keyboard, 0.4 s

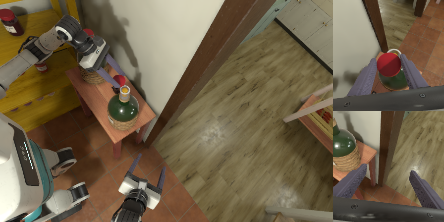R 120 715 96, 33 64 69, 90 0 -43, 100. L -43 665 441, 64 75 -16, -25 0 -97, 54. Camera 1058, 23 88 41, 97 -25 0

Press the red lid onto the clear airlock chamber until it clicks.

L> d26 f9 s19 e1 x10
